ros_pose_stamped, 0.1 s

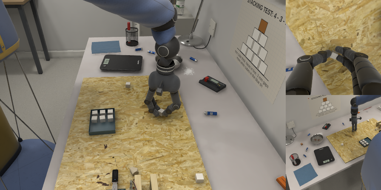R 821 22 51, -1 0 -100, -99 14 1, 11, tips 0 -17 176, 15 14 177, -15 19 178. Base. Camera 888 -632 613, -17 78 -60, 98 21 0
pose: {position: {x: 0.8208, y: 0.0221, z: 0.0509}, orientation: {x: 0.657, y: -0.754, z: -0.005, w: 0.004}}
gripper: {position: 0.0112}
thumb: {thumb_x: 0.0000, thumb_y: -0.0169, thumb_z: 0.1757}
index: {index_x: 0.0152, index_y: 0.0143, index_z: 0.1770}
middle: {middle_x: -0.0152, middle_y: 0.0193, middle_z: 0.1780}
base: {forward: 0.0000, left: 0.0000, turn_left: 0.000}

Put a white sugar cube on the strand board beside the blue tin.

pose: {position: {x: 0.7994, y: 0.0295, z: 0.0726}, orientation: {x: 0.701, y: -0.713, z: -0.006, w: 0.004}}
gripper: {position: 0.0000}
thumb: {thumb_x: 0.0000, thumb_y: -0.0136, thumb_z: 0.1745}
index: {index_x: 0.0152, index_y: 0.0137, index_z: 0.1770}
middle: {middle_x: -0.0152, middle_y: 0.0133, middle_z: 0.1760}
